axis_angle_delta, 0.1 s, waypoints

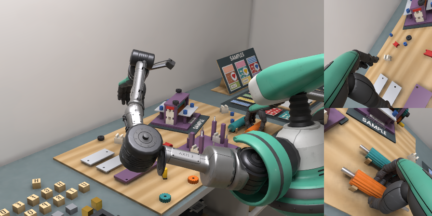R 518 -298 856, 0 0 -100, 97 25 0, 31, tips 15 23 125, 21 69 126, 4 69 126, -13 69 122, -28 73 109. L 578 260 1050, -1 0 -100, -97 26 1, 96, tips 15 12 123, 21 -106 124, 4 -106 125, -13 -107 122, -28 -104 102. Base. Camera -526 974 1566, 75 -56 -37, -59 -81 2

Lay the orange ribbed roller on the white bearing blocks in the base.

right position: 0.0 -0.1 0.0; rotation: -0.71 0.64 -0.29 0.3; gripper: 1.6; thumb: 0.1 1.1 -0.2; index: 0.0 -0.5 -0.1; middle: 0.0 -0.3 0.0; ring: 0.0 -0.2 0.0; little: 0.0 -0.7 0.0
left position: -0.1 0.0 -0.1; rotation: 0.29 -0.09 0.95 0.4
base: 0.0 0.0 0.0
